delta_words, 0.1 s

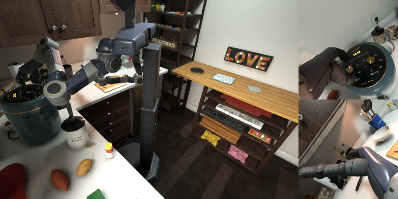R -557 578 1226, -100 -1 -2, -2 0 100, 96, tips 104 -19 73, 21 106 124, 4 106 125, -12 107 122, -28 104 102. L -635 437 762, -14 99 -2, 76 12 64, 48, tips 15 -16 125, 24 -78 125, 7 -78 125, -10 -40 66, -21 -39 60. Base. Camera 818, 3 56 83, 100 -5 0

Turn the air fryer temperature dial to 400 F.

R right 0 tipaway 0t500500500i500500500l500500500 L right 2 down 1 near 8 tipaway 1 ccw 4 tipright 2 open 1t500500500i500499501m500500500r500500500l500500500 B500500500
